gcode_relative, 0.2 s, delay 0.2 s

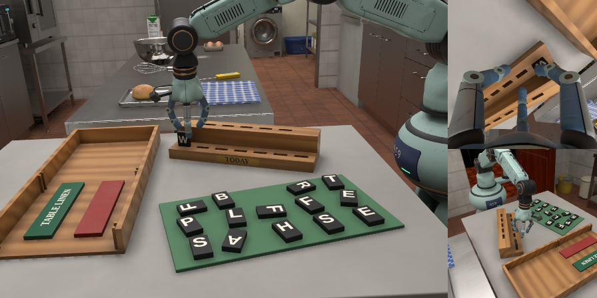R 666 -54 105, 2 -18 -98, 2 -98 18, 47, tips 0 -31 147, 27 16 146, -28 16 146. Base. Camera 594 1052 481, -2 -93 -37, -100 4 -4

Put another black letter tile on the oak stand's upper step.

G91 G1 X-18.5 Y21.1 Z-2.6 A-0.4 B1.1 C18.9 S47.4
